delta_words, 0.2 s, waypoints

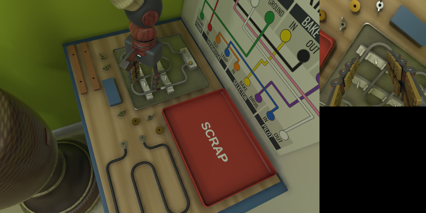R -15 559 372, 0 100 -1, -87 1 50, 60. Camera 651, 6 89 44, 100 -7 0

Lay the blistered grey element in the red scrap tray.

R right 11 away 54 tipaway 1 cw 20 open 29
